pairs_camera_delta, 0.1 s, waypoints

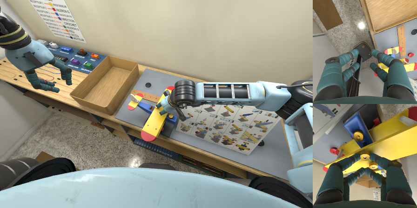R 42 15 563, -22 23 95, -83 48 -30, 16, tips 18 -16 131, 19 17 131, -19 6 127, -19 -5 127. L -330 -73 374, 0 54 84, 66 -63 41, 26, tips 19 21 131, 19 -21 131, -19 -21 131, -19 21 131. Base. Head 5 57. Camera 692, 0 -54 -84

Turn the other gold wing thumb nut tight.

R: position x=+4 y=-2 z=+1 rotation rx=+0.4 ry=+8.5 rz=+14.0 grip=-14 thumb thumb_x=+0 thumb_y=+14 thumb_z=-5 index index_x=-1 index_y=-23 index_z=-10 middle middle_x=+0 middle_y=-12 middle_z=-6 ring ring_x=+0 ring_y=+11 ring_z=-7 | L: position x=+0 y=+0 z=+0 grip=+1 thumb thumb_x=+0 thumb_y=+0 thumb_z=+0 index index_x=+0 index_y=-1 index_z=+0 middle middle_x=+0 middle_y=+1 middle_z=+0 ring ring_x=+0 ring_y=+0 ring_z=+0 | base forward=+0 left=+0 turn_left=+0.0 | head pan=-0.5 tilt=-0.1
